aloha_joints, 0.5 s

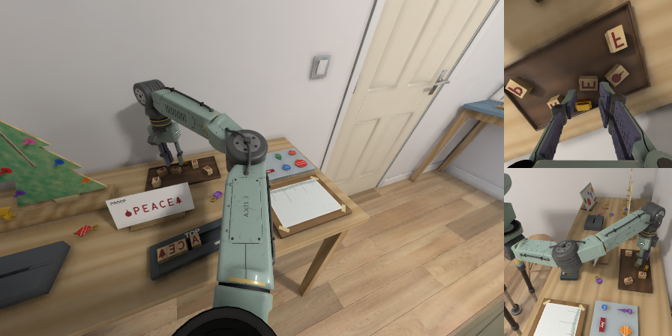R joints 29 105 -83 65 101 -102 65, 841 55 58, 0 1 -100, 44 90 0, 35. Torso joints 524. Base. Camera 236 -31 445, 73 -28 -63, -36 -93 0
[0.505, 1.827, -1.442, 1.143, 1.760, -1.789, 1.132, 0.29, 0.524, 0.000, 0.000, 0.000]

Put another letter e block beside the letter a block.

[0.512, 1.808, -1.448, 1.167, 1.745, -1.769, 1.144, 0.29, 0.524, 0.000, 0.000, 0.000]
